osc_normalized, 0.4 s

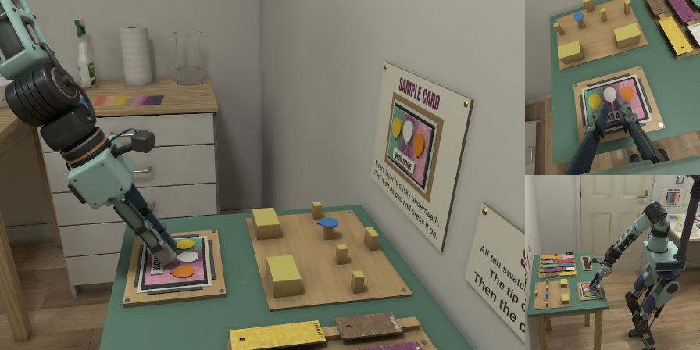R 489 145 36, 48 2 -88, 3 -100 0, 24. Camera 564 -470 428, 12 90 -41, 99 -13 1

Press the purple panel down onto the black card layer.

[0.001, 0.003, 0.285, 0.000, 0.000, 0.000, 0.43]
